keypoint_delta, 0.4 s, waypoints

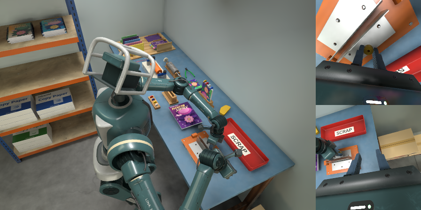R 311 840 468, 59 76 28, 41 1 -91, 40. L 312 1038 708, 1 100 0, 55 -1 84, 24. Base. Camera 1898, 0 71 71, 100 0 0

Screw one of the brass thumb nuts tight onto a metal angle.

R500500499 L500498498489500479511500521 B500500500
